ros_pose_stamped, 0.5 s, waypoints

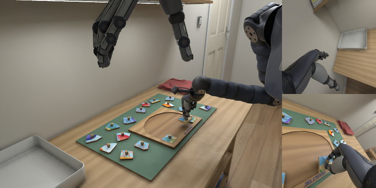R 238 -431 69, 1 0 -100, -1 -100 0, 1, tips 15 34 124, 16 58 126, 7 44 67, -10 41 59, -21 41 54. L 507 138 483, 0 0 -100, -100 0 0, 96, tips 15 12 123, 21 -106 124, 4 -106 125, -13 -107 122, -28 -104 102. Base. Camera 549 436 543, -10 -92 -37, -99 11 -1
right_pose: {position: {x: 0.2379, y: -0.4311, z: 0.0687}, orientation: {x: 1.000, y: -0.004, z: 0.003, w: 0.002}}
right_gripper: {position: 0.0015}
right_thumb: {thumb_x: 0.0151, thumb_y: 0.0342, thumb_z: 0.1243}
right_index: {index_x: 0.0158, index_y: 0.0577, index_z: 0.1259}
right_middle: {middle_x: 0.0068, middle_y: 0.0437, middle_z: 0.0667}
right_ring: {ring_x: -0.0096, ring_y: 0.0408, ring_z: 0.0595}
right_little: {little_x: -0.0213, little_y: 0.0409, little_z: 0.0536}
left_pose: {position: {x: 0.5068, y: 0.1380, z: 0.4834}, orientation: {x: 0.707, y: -0.707, z: 0.000, w: 0.000}}
left_gripper: {position: 0.0960}
left_thumb: {thumb_x: 0.0151, thumb_y: 0.0120, thumb_z: 0.1231}
left_index: {index_x: 0.0211, index_y: -0.1057, index_z: 0.1242}
left_middle: {middle_x: 0.0040, middle_y: -0.1062, middle_z: 0.1253}
left_ring: {ring_x: -0.0125, ring_y: -0.1069, ring_z: 0.1216}
left_little: {little_x: -0.0281, little_y: -0.1044, little_z: 0.1022}
base: {forward: 0.0000, left: 0.0000, turn_left: 0.000}

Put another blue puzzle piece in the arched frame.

right_pose: {position: {x: 0.2348, y: -0.4341, z: 0.0535}, orientation: {x: 0.999, y: -0.043, z: 0.000, w: 0.001}}
right_gripper: {position: 0.0000}
right_thumb: {thumb_x: 0.0157, thumb_y: 0.0408, thumb_z: 0.1226}
right_index: {index_x: 0.0168, index_y: 0.0516, index_z: 0.1239}
right_middle: {middle_x: 0.0067, middle_y: 0.0436, middle_z: 0.0665}
right_ring: {ring_x: -0.0098, ring_y: 0.0405, ring_z: 0.0600}
right_little: {little_x: -0.0210, little_y: 0.0401, little_z: 0.0541}
left_pose: {position: {x: 0.5067, y: 0.1377, z: 0.4831}, orientation: {x: 0.707, y: -0.707, z: 0.000, w: 0.000}}
base: {forward: 0.0002, left: 0.0000, turn_left: 0.000}
